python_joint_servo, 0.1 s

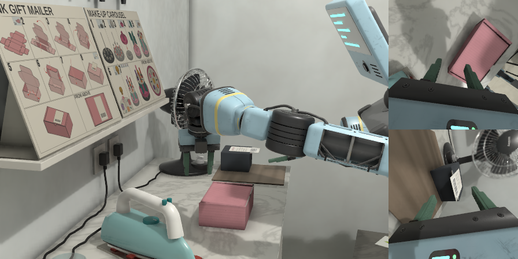R joints 142 109 -123 110 12 -4 -22, 506 -583 91, 97 0 -26, 26 0 97, 85. L joints 135 0 -93 43 107 -83 -27, 670 -17 151, 7 -24 -97, -94 -34 2, 55. Torso joints 280. Base. Camera 388 1389 558, 20 -96 -20, -98 -21 1
right.servo_j([2.477, 1.906, -2.147, 1.920, 0.205, -0.063, -0.389])
right.gripper.move(0.085)
left.servo_j([2.354, -0.005, -1.630, 0.747, 1.865, -1.440, -0.469])
left.gripper.move(0.055)
torso.move(0.280)
base.move(0.000, 0.000, 0.000)

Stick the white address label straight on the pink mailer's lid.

right.servo_j([2.496, 1.892, -2.162, 1.909, 0.204, -0.069, -0.385])
left.servo_j([2.353, -0.005, -1.630, 0.746, 1.865, -1.441, -0.470])
